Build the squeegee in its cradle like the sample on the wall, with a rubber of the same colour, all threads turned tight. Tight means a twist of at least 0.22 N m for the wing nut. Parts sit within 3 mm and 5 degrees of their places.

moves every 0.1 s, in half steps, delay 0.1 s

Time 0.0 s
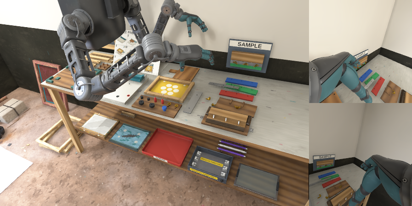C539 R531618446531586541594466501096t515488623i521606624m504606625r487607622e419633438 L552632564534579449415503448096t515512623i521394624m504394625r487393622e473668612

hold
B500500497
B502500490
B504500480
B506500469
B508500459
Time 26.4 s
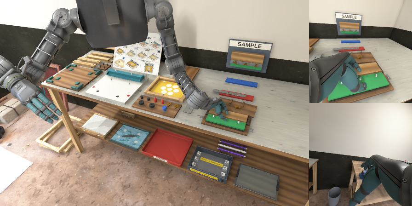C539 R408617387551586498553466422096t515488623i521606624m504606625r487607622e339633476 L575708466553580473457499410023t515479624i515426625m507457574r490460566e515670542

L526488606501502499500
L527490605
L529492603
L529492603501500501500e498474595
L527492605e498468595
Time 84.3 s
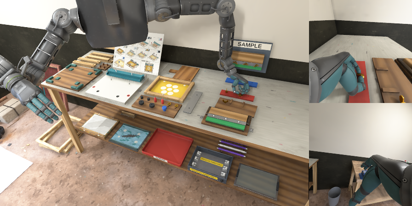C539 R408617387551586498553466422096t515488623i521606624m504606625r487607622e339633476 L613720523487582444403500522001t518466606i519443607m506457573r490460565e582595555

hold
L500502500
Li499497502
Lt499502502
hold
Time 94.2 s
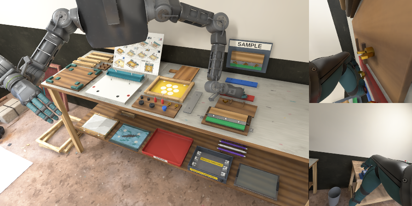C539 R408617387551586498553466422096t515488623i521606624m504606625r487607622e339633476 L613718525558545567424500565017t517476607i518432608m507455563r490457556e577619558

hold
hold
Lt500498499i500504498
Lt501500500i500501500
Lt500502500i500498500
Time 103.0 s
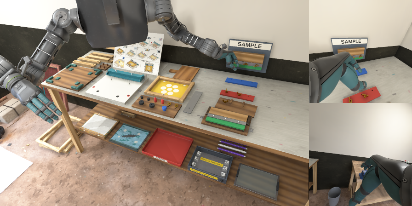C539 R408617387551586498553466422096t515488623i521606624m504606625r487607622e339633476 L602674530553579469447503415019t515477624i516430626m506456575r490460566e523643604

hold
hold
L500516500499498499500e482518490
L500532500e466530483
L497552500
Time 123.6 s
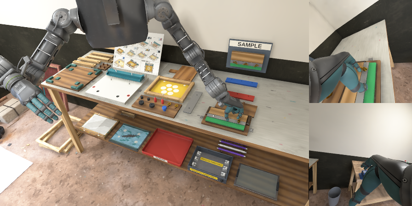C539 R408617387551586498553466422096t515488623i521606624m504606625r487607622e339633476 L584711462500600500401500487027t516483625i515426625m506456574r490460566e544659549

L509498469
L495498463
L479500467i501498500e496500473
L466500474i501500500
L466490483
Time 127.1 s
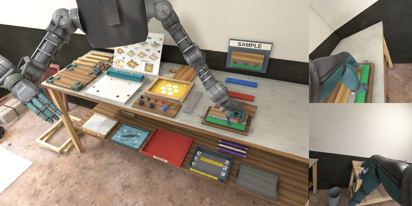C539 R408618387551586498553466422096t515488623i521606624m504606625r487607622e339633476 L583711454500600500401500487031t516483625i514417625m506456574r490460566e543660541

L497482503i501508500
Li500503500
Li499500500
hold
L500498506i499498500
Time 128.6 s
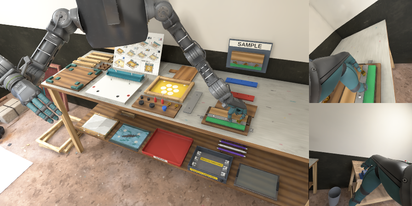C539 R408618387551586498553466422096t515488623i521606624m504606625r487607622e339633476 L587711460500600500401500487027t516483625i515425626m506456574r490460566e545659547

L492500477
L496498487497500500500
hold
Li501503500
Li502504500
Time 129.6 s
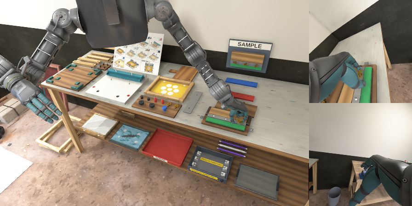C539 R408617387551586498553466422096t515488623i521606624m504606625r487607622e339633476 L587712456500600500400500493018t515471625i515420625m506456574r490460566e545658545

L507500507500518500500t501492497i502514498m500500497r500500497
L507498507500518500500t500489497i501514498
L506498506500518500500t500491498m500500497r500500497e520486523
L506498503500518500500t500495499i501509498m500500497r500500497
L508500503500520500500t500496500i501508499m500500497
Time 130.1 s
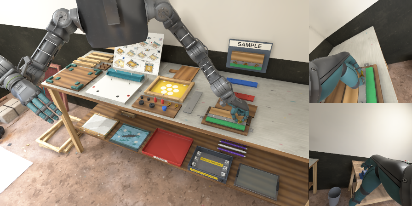C539 R408618387552586498553466422096t515488623i521606624m504606625r487607622e339633476 L590711458500600500401500510003t516462621i516432624m506456570r490460562e549656551

L507500501500530500500i501507499m500500497r500500497
L504500501500546500500t500496500i501507499m500500497r500499497
L501500501500558500500t499499500i500503499m500500497
L499498501500564500500t499501501i500501500m500500497r500499498
L497500500500566500500t499501501i500502500m500499498r500499498e546444539
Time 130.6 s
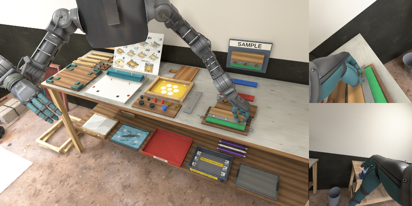C539 R408617387552586498553466422096t515488623i521606624m504606625r487607622e339633476 L591711459500600500411500545000t517459622i516437624m507456565r490459558e555650558

L497500500500566500500t499499500i501504499m500499498
L500500500500566500500t498500500i500503499m500499499
L499500499499566501500t498499499i500504499
L497500500499566501500t498498499i501505499r500499500
L496502499499566501500t498496499i501507499
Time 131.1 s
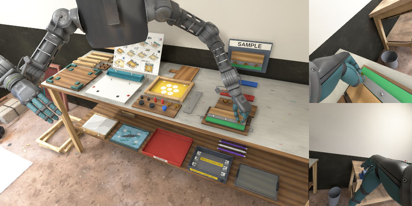C539 R408618387552586498553466422096t515488623i521606624m504606625r487607622e339633476 L591711459500600500450500586000t518459622i515437624m507455563r490458556e567635565

L496502499500562500500t498500501i501502500m500500501
L496502499500554500500m500501502r500501502
L497502500501546501500t498500500m500501503r500501503
L496502501500534503500m500501503
L496502501499518501500
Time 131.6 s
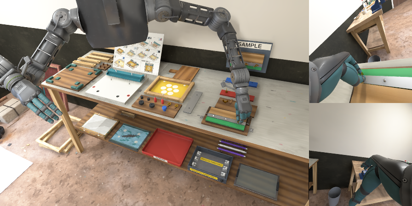C539 R408618387552586498553466422096t515488623i521606624m504606625r487607622e339633476 L591711459500600501491499600000t519459623i515437625m507456565r490458558e579614557

L494502500i501505499
Lt496499499i501506498
Lt496498499i501507498m500499499r500500499
L496502501501504501500t496495499i501508498
L497504503501520501500m500499498r500500498
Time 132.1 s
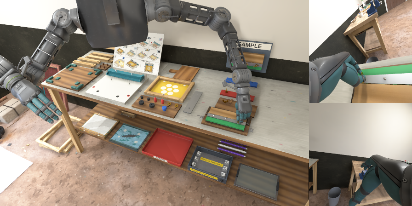C539 R408617387552586498553466422096t515488623i521606624m504606625r487607622e339633476 L592711459500600500499500600000t520459622i515438624m507456566r490458559e579613557

L497504503500536500500t496497499i501506498m500499498r500499498
L497506506500548500500
L499506507500552500500m500500498
L499504507500554500500t494499500i501507499r500500499
L499504504500556500500t494500500
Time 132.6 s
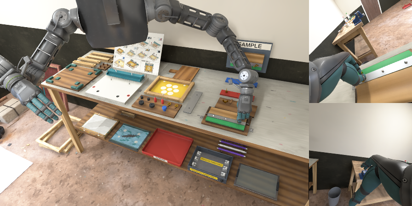C539 R408617387551586498553466422096t515488623i521606624m504606625r487607622e339633476 L592711459500600500532500595000t522456622i515437624m507455563r490457557e576621557

L497504503501556501500
L497504503501556501500
L497504506501554499500
L497504506501556499500
L497504506501556499500
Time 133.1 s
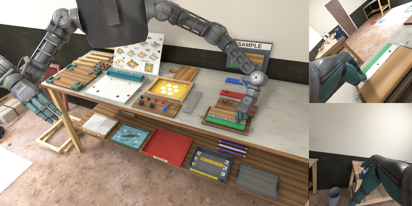C539 R408617387551586498553466422096t515488623i521606624m504606625r487607622e339633476 L592711459500600499571501571000t524456622i515437625m507455562r490457556e573630548

L499504504503556500500
L497506506503556500500
L500506506501556499500
L499506507503556497500
L499506507503554497500
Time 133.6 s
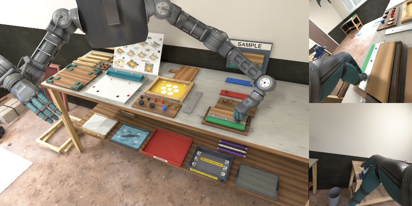C539 R408617387551586498553466422096t515488623i521606624m504606625r487607622e339633476 L591711458499600499595501532000t527455621i515436625m507455562r490457556e570632533

L499504507504542499500
hold
L504504507t493499500
hold
hold
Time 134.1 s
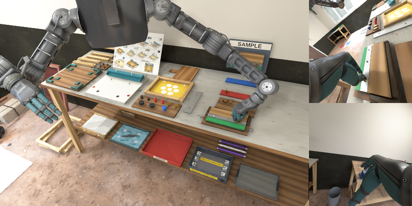C539 R408617387551586498553466422096t515488623i521606624m504606625r487607622e339633476 L591711458499600500600501509000t518455621i515435626m507455562r490457556e567632523

L501500501500500500500
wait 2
Lt499499500
Li501507498
L501500501500500500500
hold
Lt499498499i501508498
Li501507498
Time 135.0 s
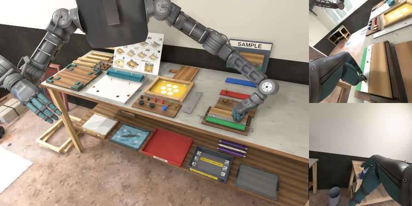C539 R408617387551586498553466422096t515488623i521606624m504606625r487607622e339633476 L590711458498600499600502509000t517456622i515436625m507455562r490457556e567632523

L501500501501492499500i501505499
L504502504503466497500t500499500i500501500
L507504507503442497500t500502500i500498500
L507500507501428499500t500504501i500497500
L504494504500426500500t501512501i500495499m500500501r500500501
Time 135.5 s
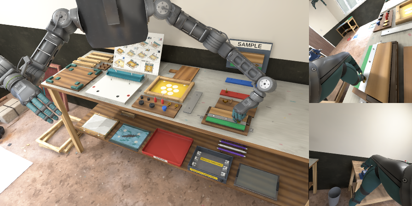C539 R408617387552586498553466422096t515488623i521606624m504606625r487607622e339633476 L591711459500600500594500535000t516455621i515433626m507455562r490457556e569633530

L501484504499432501500t501528503i500487500m500501506r500502505
L501478501499438501500t499532502m500501508r500503506e521470572
L507482501500434500500t498534502i500495500m499501509r500502507
L507488501500426500500t498511501i500502500r500501505
L506494503499422501500t499498501m500500504r500500504
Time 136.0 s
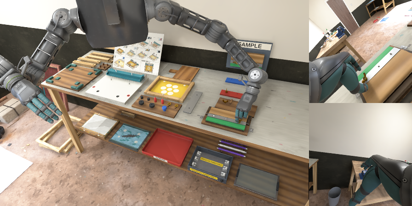C539 R408617387552586498553466422096t515488623i521606624m504606625r487607622e339633476 L592708459500600501558499581034t516488624i515422626m506457571r490460563e574627550

L506494503499426501500t499492501i500502500
L506494500499438501500t500494500e525432514
L504494499499448501500
L504496499500454500500
L501498501499468501500
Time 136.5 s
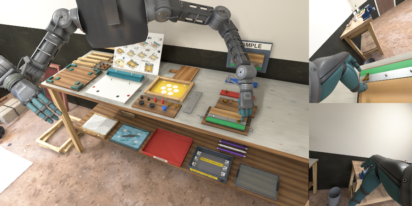C539 R408617387552586498553466422096t515488623i521606624m504606625r487607622e339633476 L594706460500600500506500600026t515482624i515425626m507457574r490460566e579612558

L500498500499484501500e509470486
hold
hold
L500500500500486500500t500499500i500503500e500498503
L497502500501474501500t500489500i500512500
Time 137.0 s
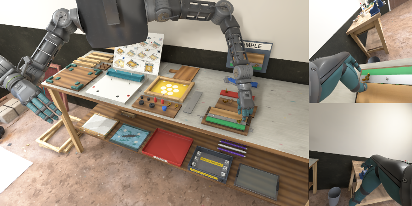C539 R408617387551586498553466422096t515488623i521606624m504606625r487607622e339633476 L594706460500600500495500600026t515482624i515425626m507457574r490460566e581605555

L496502499501466501500i500512500e488536525
L500500497500464500500t500489500i501511500
L500498500499462499500t500496500
L500500500499446499500t500496500
L500498500500426500500t500500499i500503499
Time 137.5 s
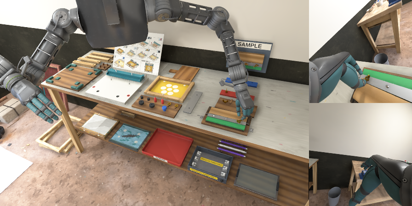C539 R408617387552586498553466422096t515488623i521606624m504606625r487607622e339633476 L593706460500600500465500594007t515470625i516438626m507457574r490460566e578614562

L499500499500412500500t501495498i501507498m500500499r500500499
L499498496499408499500t500499500i500502500m499500500r500500501e431614484
L497500497500408500500t500494499i500505499m500500499r500500499
L496500499500410500500t501491498i501507498m500500497r500500497
L499500499501410499500t500501501i500497501m500500501r500500501
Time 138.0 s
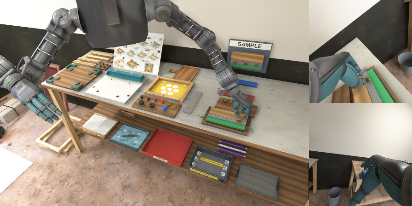C539 R408618387551586498553466422096t515488623i521606624m504606625r487607622e339633476 L592706460499600499410499544000t515465623i516444625m506457573r490460565e562642562

L499502499501410499500i499494501r500500501
L497502497501410501500r500500502
L499504499501412501500e458532409
L500504500501412501500
L501504499501410501500
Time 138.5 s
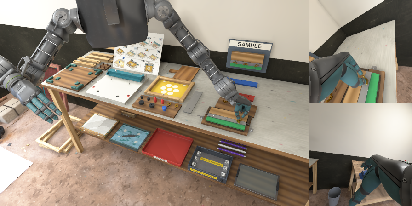C539 R408617387551586498553466422096t515488623i521606624m504606625r487607622e339633476 L592707459500600499405500468004t515467625i516440625m506457575r490460566e550655543

L499504499501410501500
L499502499501412501500
L503502500500414500500e464490406
L506504500501422499500e443490399
L500514500501448499500e448492425
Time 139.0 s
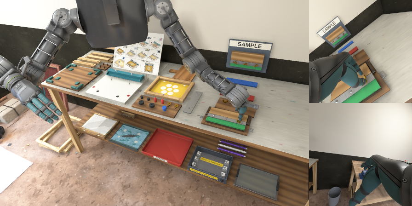C539 R408618387551586498553466422096t515488623i521606624m504606625r487607622e339633476 L593707459500600499455499411004t515467625i516440625m506457575r490460566e540656520

L494520500e472496463
L501522504501496499500
L503520503500500500500
hold
L499504499
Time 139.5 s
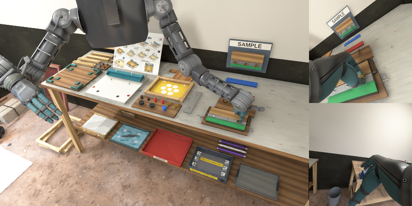C539 R408617387551586498553466422096t515488623i521606624m504606625r487607622e339633476 L592712459500600500470500405004t515467625i516440625m506457575r490460566e534655510

hold
hold
L497502500500520500500t499498500i500501501
L494502500500538500500t500494498i500503499m500500499
L492504500501548499500t500490497i501507498m500500497r500500497
L492502500501548499500t499498500i500501500m500499500r500500501
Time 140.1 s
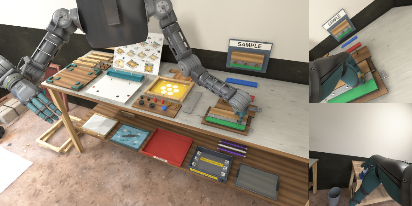C539 R408617387552586498553466422096t515488623i521606624m504606625r487607622e339633476 L592712459500600500458500409003t516467625i516441626m506457574r490460566e533657513

L494502500500548500500t498500500i500499500m500500501r500500501
L497502503500548500500t498498499i501505498m500501500r500500501
L499502501500548500500t498495498i501508497m500500497r500500497
L499502501500548500500t498494498i501507498m500500497
L500500500500548500500i501507498m500500497r500500497
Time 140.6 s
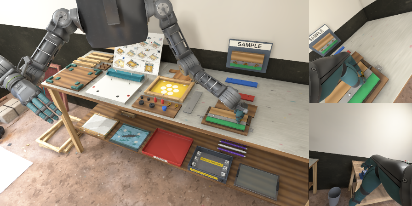C539 R408617387552586498553466422096t515488623i521606624m504606625r487607622e339633476 L591712459500600500425500434002t519465624i516440625m506457573r490460565e533662525

L500500500500550500500m500500497r500500497
L501500499500550500500m500500497
L501500499500550500500t493493498i502509497m500500497r500500497e524496555
L503500497499550499500
L501500496499548499500m500500497r500499497
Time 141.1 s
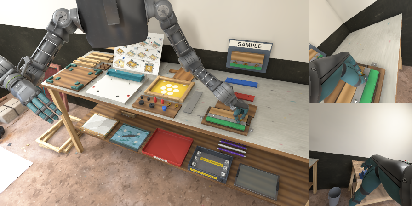C539 R408618388551586498553466422096t515488623i521606624m504606625r487607622e339633476 L590712460500600501405500470001t527464624i515440625m506456569r490460560e537663538

L501500496497532500500
hold
Li501508498m500500497r500499498
hold
hold
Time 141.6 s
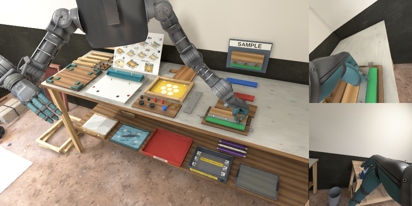C539 R408618388551586498553466422096t515488623i521606624m504606625r487607622e339633476 L591712460500600500400500490000t529463623i516440625m507456565r490459557e539662546

L500500497500500500500m500499499r499499499
hold
hold
L501500499
L500500500500500500500
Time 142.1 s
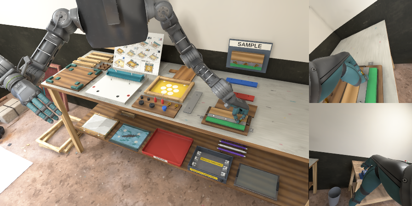C539 R408618387551586498553466422096t515488623i521606624m504606625r487607622e339633476 L590712460500600500401500489000t529463623i516440625m507455563r489457555e539662545

hold
hold
hold
hold
L503500497499480499500t489497499i501507498r500500501
L504500496499452499500t488504500i500500499m500499503r501501505
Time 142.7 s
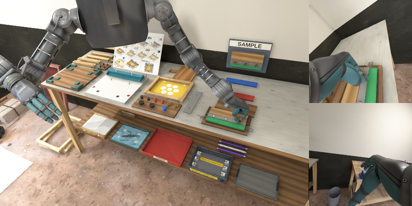C539 R408617387551586498553466422096t515488623i521606624m504606625r487607622e339633476 L590712460500600501401500487000t529463623i516441625m507455563r489457555e539662545

L503498494499432501500t488511501i499491500m500501506r501503507
L503494497499426501500t491513501i499488500m500502510r500501506
L503484500500434500500t490513501i499488501r500501506
L499478501501446499500t493509500
L499470501500468500500t497503500i500499500m499500502
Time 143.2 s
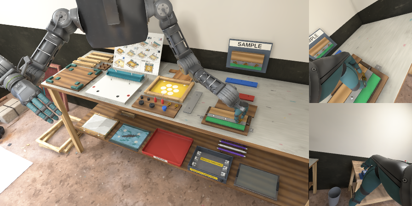C539 R408617387551586498553466422096t515488623i521606624m504606625r487607622e339633476 L591710460500600499423500436019t515477624i515429625m507457573r490459564e533662528

L499466507499486499500t500499500r500500501
L488470537493488490500t502498500e494514540
L477480571487478482500e477528576
L467490595482470476500e457534596
L465496599480466472500e444530597
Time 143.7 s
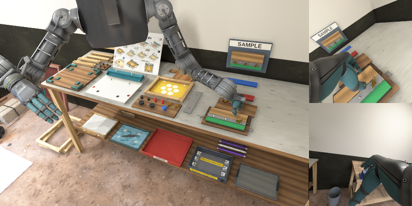C539 R408618387552586498553466422096t515488623i521606624m504606625r487607622e339633476 L588703468509599494437501422019t515477624i515429625m506457574r490460566e531664531

L467504597482466470500e440522593
L468510596485466470500e439514589
L467516595486468469500e437508582
L467522592489468466500e436502577
L467530592490468467500e437498567
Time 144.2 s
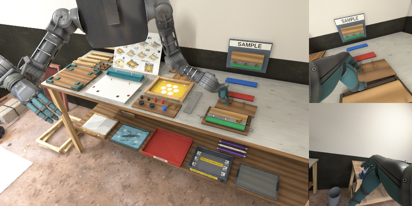C539 R408618387552586498553466422096t515488623i521606624m504606625r487607622e339633476 L581705492538591486462501408019t515477624i515429625m506457574r490460566e516669555

L468532587492468469500e442494558
L474526573496472473500e453492543
L480520554497480480500
L490512530500488489500
hold
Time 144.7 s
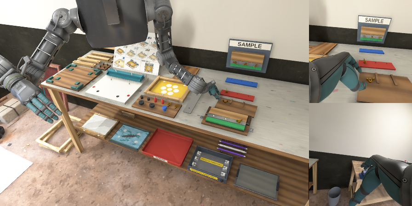C539 R408617387551586498553466422096t515488623i521606624m504606625r487607622e339633476 L575710510560580492483503401019t515477624i515429625m506457574r490460566e502668568

hold
hold
hold
L518518496497502500500t500496500i500504500
L537536492
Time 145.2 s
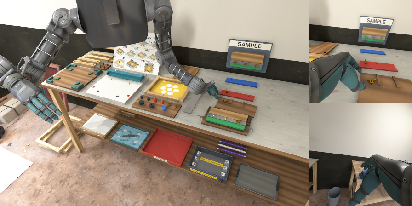C539 R408617387551586498553466422096t515488623i521606624m504606625r487607622e339633476 L575711512561579494485503401019t515477624i515429625m506457574r490460566e501668569

L540540492t500496500i500504500
L528532495t500496500i500504500
L513520499i500504500
Lt500497500i500504500
Lt500496500i500505500
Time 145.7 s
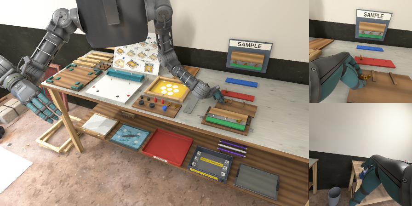C539 R408618387551586498553466422096t515488623i521606624m504606625r487607622e339633476 L582719510561579492485502401010t515471624i515435625m506457574r490460566e505669565

Li500505500
Lt500496500i500505500
Lt500496500i501505500
Lt500496500i501505500
Lt500496500i501505500
